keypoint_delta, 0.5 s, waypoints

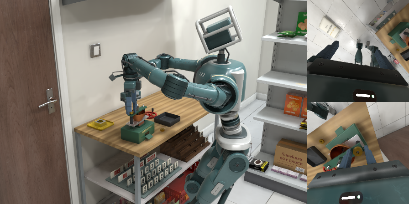R -128 718 1741, 0 100 0, -78 0 -63, 37. L -101 550 1418, 0 100 0, 11 0 99, 110. Base. Camera 904, 0 35 93, 100 0 0

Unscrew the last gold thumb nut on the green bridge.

R500500500507499439493499560 L500500500
